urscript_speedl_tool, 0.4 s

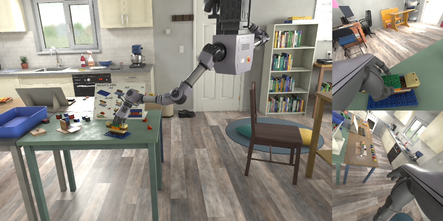R 483 104 2183, 0 100 0, -75 0 66, 96, tips 15 -12 123, 26 105 124, 5 106 125, -16 106 122, -40 102 103. L -356 588 1538, -39 90 19, 23 -10 97, 13, tips 13 -27 123, 22 -66 125, 5 -45 63, -12 -43 56, -28 -40 51. Base. Camera 668, -1 31 95, 100 3 0

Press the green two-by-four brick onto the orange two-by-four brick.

speedl(in_tool([0.000, 0.000, 0.000, 0.00, 0.00, 0.00]), a=5) # right
rq_move(0) # right
set_thumb([0.000, 0.000, 0.000]) # right
set_index([0.000, 0.000, 0.000]) # right
set_middle([0.000, 0.000, 0.000]) # right
set_ring([0.000, 0.000, 0.000]) # right
set_little([0.000, 0.000, 0.000]) # right
speedl(in_tool([0.017, -0.003, -0.026, 0.07, 0.01, 0.04]), a=5) # left
rq_move(255) # left
set_thumb([0.000, 0.000, 0.000]) # left
set_index([0.000, 0.000, 0.000]) # left
set_middle([0.000, 0.000, 0.000]) # left
set_ring([0.000, 0.000, 0.000]) # left
set_little([0.000, 0.000, 0.000]) # left
set_base([0.000, 0.000, 0.000])
